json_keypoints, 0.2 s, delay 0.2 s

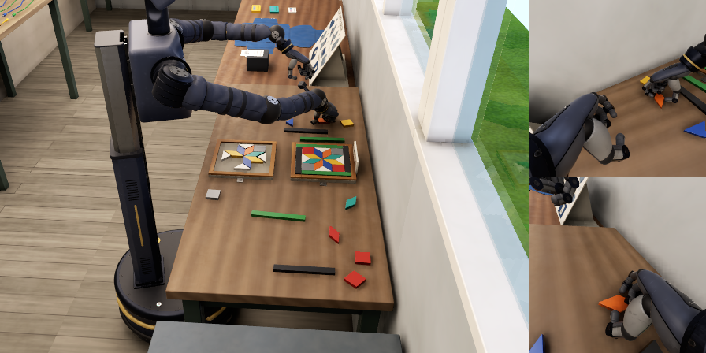R 665 133 2, -12 32 -94, 89 45 4, 21, tips 17 22 106, 17 72 107, 6 44 74, -10 40 66, -21 39 59. L 621 301 113, -5 -33 -94, -97 26 -4, 19, tips 17 -23 106, 17 -70 108, 6 -44 74, -10 -40 66, -22 -39 59. Base. Camera 44 -1705 1095, 17 80 -58, 98 -20 0
{"right": {"points": [678.9, 95.3, 114.8, 646.4, 124.2, 1.2, 683.1, 142.6, 2.7], "thumb": [17.0, 21.9, 106.4], "index": [16.7, 72.3, 107.4], "middle": [6.3, 43.6, 74.0], "ring": [-9.7, 40.2, 65.9], "little": [-21.5, 39.2, 59.3]}, "left": {"points": [626.6, 341.4, 225.8, 601.9, 306.4, 112.1, 639.6, 296.4, 113.6], "thumb": [16.6, -23.0, 106.5], "index": [17.3, -70.1, 108.0], "middle": [6.3, -43.8, 74.0], "ring": [-9.9, -40.0, 66.0], "little": [-21.6, -39.3, 59.4]}, "base": [0.0, 0.0, 0.000]}

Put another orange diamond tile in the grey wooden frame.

{"right": {"points": [678.9, 95.2, 114.7, 648.9, 125.5, 1.1, 680.4, 141.2, 2.5], "thumb": [17.0, 25.9, 105.6], "index": [18.1, 64.9, 106.7], "middle": [6.3, 43.6, 73.0], "ring": [-9.8, 40.2, 64.9], "little": [-21.3, 39.3, 59.3]}, "left": {"points": [626.8, 341.2, 225.9, 601.9, 306.3, 112.1, 640.1, 296.2, 113.6], "thumb": [16.5, -22.9, 106.5], "index": [17.4, -70.1, 107.9], "middle": [6.3, -43.8, 73.5], "ring": [-10.0, -40.0, 66.0], "little": [-21.3, -38.6, 58.8]}}
